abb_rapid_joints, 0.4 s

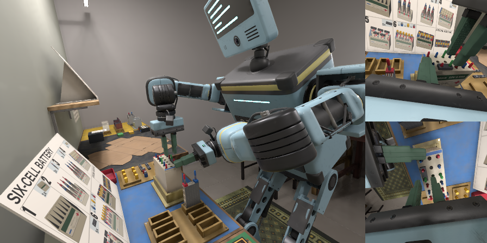R joints 132 28 -99 105 -78 85 -15, 468 -92 165, 0 0 -100, 100 0 0, 22. L joints 114 10 -114 127 0 -100 111, 468 -33 138, 94 -24 -23, -25 -97 0, 0. Torso joints 407. Base. Camera 675 485 408, -41 -88 -22, -89 44 -10
T_ROB_R: MoveAbsJ [131.6,27.8,-99.1,104.6,-77.7,84.8,-14.9], vmax, fine, tool0;
T_ROB_R: g_MoveTo 22.3;
T_ROB_L: MoveAbsJ [113.6,9.7,-114.5,126.6,0.1,-100.5,111.3], vmax, fine, tool0;
T_ROB_L: g_MoveTo 0.0;
Set_torso [407.1];
Set_base [0.0,0.0,0.0];

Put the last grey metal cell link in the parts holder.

T_ROB_R: MoveAbsJ [128.9,25.2,-100.3,103.9,-80.3,82.4,-12.9], vmax, fine, tool0;
T_ROB_L: MoveAbsJ [113.1,10.0,-114.5,126.2,1.6,-99.2,111.1], vmax, fine, tool0;
T_ROB_L: g_MoveTo 0.5;
Set_base [0.0,0.1,0.0];
